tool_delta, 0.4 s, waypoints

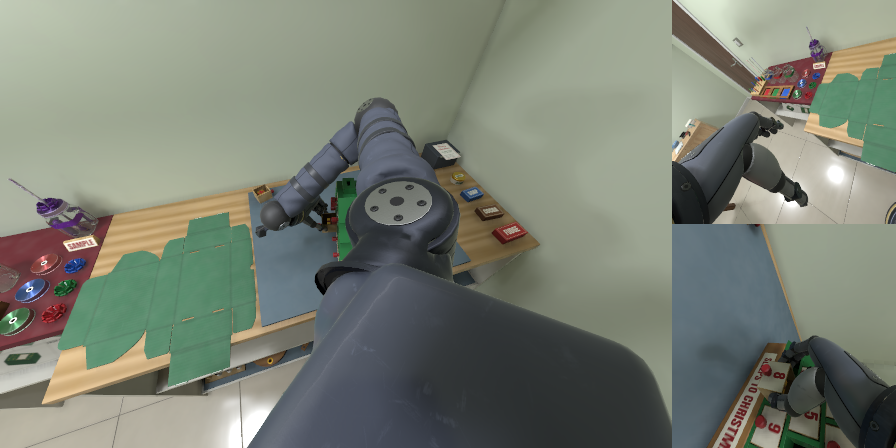R -40 576 458, 64 77 4, -7 1 100, 44, tips 15 17 124, 24 77 125, 6 77 125, -10 43 56, -22 42 51. L -447 288 -76, 0 100 0, 92 0 -40, 96, tips 15 12 123, 21 -106 124, 4 -106 125, -13 -107 122, -28 -104 102. Base. Head -66 52. Camera 685, 0 79 61, 100 0 0

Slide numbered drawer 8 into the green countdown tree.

R491499507500500500485t501524495i499487498m500487497r500500500l500499501 L500500500 B500500500
